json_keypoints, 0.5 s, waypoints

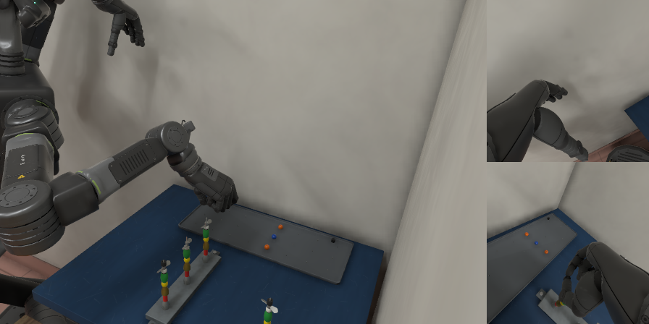R 372 -485 157, 13 13 -98, 74 -67 1, 0, tips 18 35 106, 19 56 108, 6 44 66, -10 41 60, -22 40 54. L 298 -96 469, 1 10 -99, -85 -52 -6, 96, tips 15 12 123, 21 -106 124, 4 -106 125, -13 -107 122, -28 -104 102. Base. Camera -31 -1173 693, 50 74 -45, 84 -54 6
{"right": {"points": [357.3, -500.2, 274.7, 364.9, -477.7, 156.7, 380.1, -491.5, 156.8], "thumb": [17.5, 34.5, 106.0], "index": [19.0, 55.6, 108.0], "middle": [6.2, 44.4, 65.9], "ring": [-10.3, 41.1, 59.7], "little": [-21.6, 40.4, 54.1]}, "left": {"points": [297.3, -108.5, 588.3, 248.8, -126.2, 465.4, 347.6, -65.8, 472.5], "thumb": [15.0, 12.0, 123.1], "index": [21.1, -105.7, 124.2], "middle": [4.0, -106.2, 125.3], "ring": [-12.5, -106.9, 121.5], "little": [-28.1, -104.4, 102.2]}, "base": [0.0, 0.0, 0.000]}

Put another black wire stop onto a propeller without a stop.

{"right": {"points": [255.4, -550.4, 284.4, 265.8, -529.7, 166.3, 278.1, -545.4, 166.3], "thumb": [18.1, 37.7, 104.5], "index": [19.6, 51.9, 106.0], "middle": [6.2, 44.4, 65.8], "ring": [-10.5, 41.3, 59.6], "little": [-21.1, 40.4, 54.0]}, "left": {"points": [296.3, -108.3, 588.3, 247.9, -126.2, 465.4, 346.6, -65.7, 472.4]}}
